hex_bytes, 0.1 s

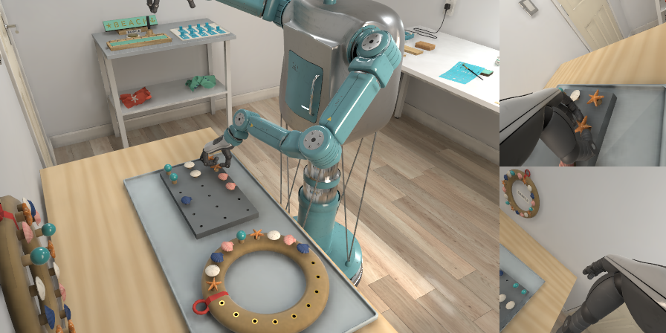R -225 285 1232, 0 100 0, -89 0 -45, 96, tips 15 -12 123, 21 106 124, 4 106 125. L -115 785 1117, -2 100 0, 100 2 -7, 10, tips 17 -28 107, 18 -64 108, 6 -43 74. Base. Camera 820, 0 57 82, 100 0 0

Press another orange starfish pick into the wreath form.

800800800800800800000800800800800800800800800800800800800800800800F2C7F87ED7FC7FE81A7FF800800800800800800
